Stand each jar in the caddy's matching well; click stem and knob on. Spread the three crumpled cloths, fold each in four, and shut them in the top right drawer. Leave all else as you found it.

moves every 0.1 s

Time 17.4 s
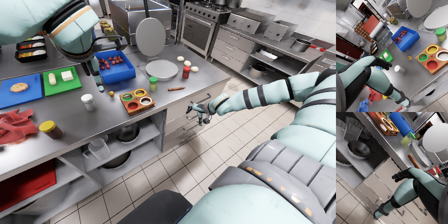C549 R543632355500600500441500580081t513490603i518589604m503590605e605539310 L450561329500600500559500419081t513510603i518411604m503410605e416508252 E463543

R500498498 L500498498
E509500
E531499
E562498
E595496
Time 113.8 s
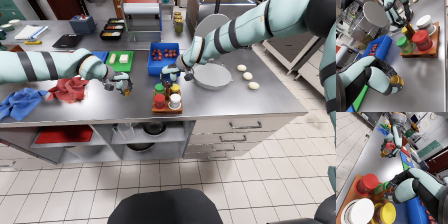C553 R500596359495600501409495542009t513529604i519549605m503552605e563512305 L454602356500600500443501418022t513480604i517446606m504445606e395533285 E494546

R501499500
R500499499
hold
hold
hold
hold
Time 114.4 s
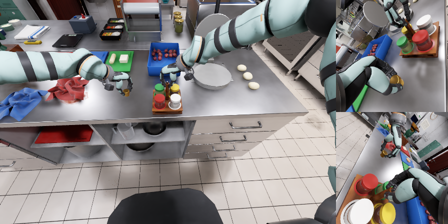C553 R500596359495600501409495541009t513529604i519549605m503552605e563511305 L454602356500600500443500418022t513480604i517446606m504445606e395533285 E494546

Rt504526488i498483492m501488494
Rt506538477i497474485m502483491
Rt507540474i495475485m502482490
Rt506536476i496485491m500476487
Rt510535477i499492496m498472485
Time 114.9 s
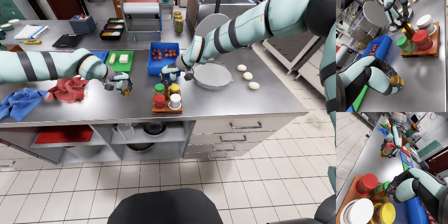C553 R500596359495600501409495541000t510536602i517536600m501558606e563511305 L454602356500600500443500418022t513480604i517446606m504445606e395533284 E494546

Rt509532478i499487491m504474486
Rt510533478i499486490
hold
hold
R501500498
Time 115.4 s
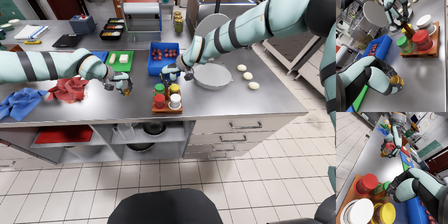C553 R500596359495600501409495541000t510536602i517535600m501558606e563511305 L454602356500600500443500418022t513480604i517446606m504445606e395533284 E494546

R501503498
R501505499
R501506499
R501506499t510533479i499486490m503473486
R501507499
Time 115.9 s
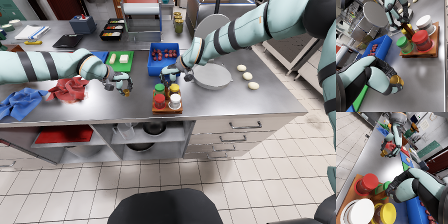C552 R500597360494600502409494542000t510536602i517535600m501558606e563512306 L454602356500600500443501418022t513480604i517446606m504445606e395534285 E494546

R501508499
hold
R502508498t510535475i499488491m501477490
hold
hold
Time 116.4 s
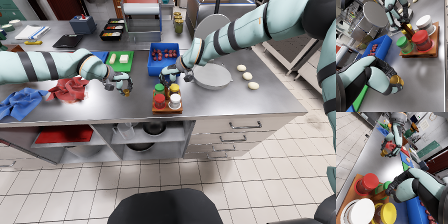C552 R500597360494600502409494542000t509539601i517533599m506561607e563513306 L454602356500600500443501418022t513480604i517446606m504445606e395534286 E494546

R501507499t509531479i499489493m499472488
R501507499i499491494m498470486
Rt509528482m499470487
R500506500
R500507501 Lt502488497i500506498m500506497
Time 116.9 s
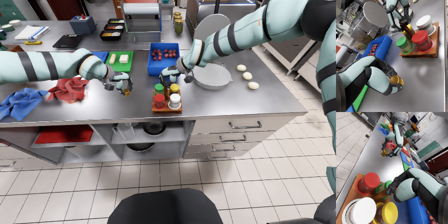C552 R500598360494600502409494541000t509541600i516531597m503563608e563513306 L454602356500600500443501418022t513480604i517446606m504445606e395534286 E494546

R500508500
Rt509529479m501472488
R500508500
hold
R499505500
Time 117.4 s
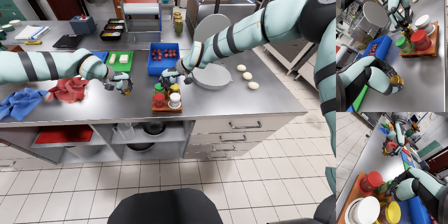C552 R500600359494600502409494541000t510547597i517531598m509551604e563515307 L454602356500600500443500418022t514481604i518446606m503446605e395534286 E494546

Rt508522483i499491494m495485493
Rt508522484
R502498499t503490508i501511508m496497501
Rt504488508m499500500 Lt499488497
R501499498t505495503i500506503m500494497
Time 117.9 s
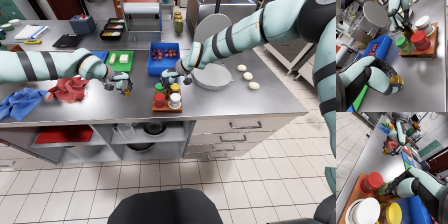C553 R500600359495600501409495541000t509547601i517539604m503552607e563514306 L454602356500600500443501418022t514481604i518446606m503446605e395533285 E494546

R501500497t505511494i499489494m501488495
R500496495t507521486i498483489m501485493
R498490492t507520488i499487492m501486494
R498485492t506513493i500494497m500489495
R499480495t506512494i500497499
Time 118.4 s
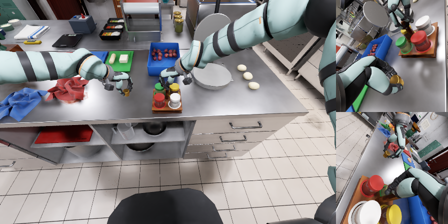C553 R499597356495600501409495542000t509547600i517533601m504551606e563511304 L454602356500600500443500418022t513481604i518446606m503445605e395533284 E494546

R500477497t507516491i499493496m500487494
R500481498t508521487i499488493m500485493
Rt509524483i499486490m501484492
Rt509527479i498485489m501482491
R501499499t510528477i498484489m500481490
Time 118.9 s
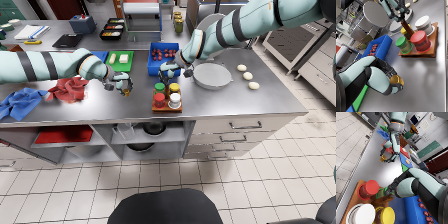C553 R499590356495600501409495541000t510548600i516531599m507551607e562506302 L454602356500600500443500418022t513481604i518446606m503445605e395533285 E494546

Rt508524483i499489492m497483491
Rt507518488i500495496m498484492
Rt516521485i503519506m497497499
Rt525525482i506550506m497523505
Rt531527478i507575491m499557495
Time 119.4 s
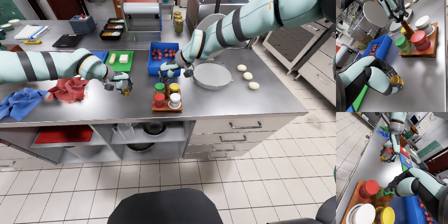C553 R499590356495600501409495541000t513558595i519546605m504557609e562506302 L454602356500600500443500418022t513481604i518446606m503445605e395533285 E494546

Rt531523475i509573478m500570479
Rt527516475i502549478
Rt510511481i498520483m500524482
Rt503506490m500508492
Rt500504495i497504495m500504495
